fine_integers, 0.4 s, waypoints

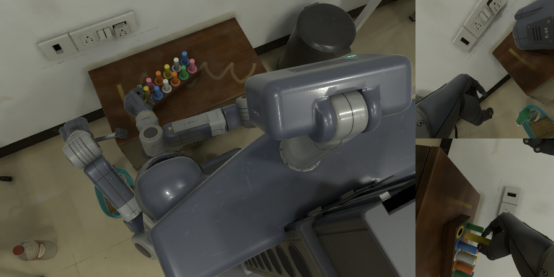R 474 159 501, 60 -61 -52, 72 70 0, 5, tips 15 32 124, 15 60 126, 7 45 63, -10 43 56, -22 41 51. L 392 383 529, 0 18 -98, -100 0 0, 17, tips 15 -24 124, 15 -69 125, 7 -43 74, -10 -40 66, -21 -39 60. Base. Camera -32 219 1479, 28 -17 -95, -43 -90 4
47414,15916,50095,8361,19807,-4680,531,1522,3215,12440,1547,6019,12578,689,4474,6342,-1013,4299,5629,-2161,4128,5142,39240,38282,52941,-21259,21336,1923,1711,1490,-2405,12401,1527,-6911,12538,655,-4322,7435,-989,-4018,6605,-2141,-3868,5961,0,0,0

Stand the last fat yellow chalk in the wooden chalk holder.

47575,16229,49400,8238,19811,-4700,0,1610,4224,12190,1683,5096,12289,683,4418,6413,-1026,4328,5604,-2099,4061,5211,39245,38257,52952,-21255,21334,1926,1702,1510,-2491,12399,1515,-6851,12532,646,-4339,7377,-995,-4021,6605,-2098,-3854,5912,6,3,0
